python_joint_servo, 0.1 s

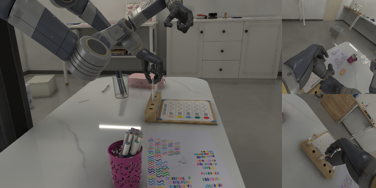R joints -15 52 -70 77 15 -81 63, 442 177 134, 2 -2 -100, 94 34 1, 3, tips 15 38 124, 23 55 125, 6 56 125, -10 43 56, -22 42 51. L joints 39 56 -36 77 85 -93 19, 528 150 339, -39 -69 -61, -91 39 14, 14, tips 18 -27 106, 17 -67 107, 7 -43 74, -10 -41 66, -22 -39 60. Torso joints 378. Base. Camera 548 -768 404, -15 93 -33, 99 15 -3
right.servo_j([-0.257, 0.914, -1.230, 1.352, 0.254, -1.407, 1.103])
right.gripper.move(0.003)
right.move_thumb(0.015, 0.038, 0.124)
right.move_index(0.023, 0.055, 0.125)
right.move_middle(0.006, 0.056, 0.125)
right.move_ring(-0.010, 0.043, 0.056)
right.move_little(-0.022, 0.042, 0.051)
left.servo_j([0.677, 0.980, -0.623, 1.340, 1.491, -1.632, 0.324])
left.gripper.move(0.014)
left.move_thumb(0.018, -0.027, 0.106)
left.move_index(0.017, -0.067, 0.107)
left.move_middle(0.007, -0.043, 0.074)
left.move_ring(-0.010, -0.041, 0.066)
left.move_little(-0.022, -0.039, 0.060)
torso.move(0.378)
base.move(0.000, 0.000, 0.000)

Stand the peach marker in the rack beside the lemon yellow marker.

right.gripper.move(0.000)
right.move_thumb(0.015, 0.040, 0.123)
right.move_index(0.023, 0.053, 0.125)
right.move_middle(0.006, 0.054, 0.124)
right.move_ring(-0.010, 0.044, 0.056)
left.move_thumb(0.018, -0.027, 0.107)
left.move_index(0.017, -0.068, 0.108)
left.move_ring(-0.010, -0.041, 0.065)
left.move_little(-0.021, -0.039, 0.060)
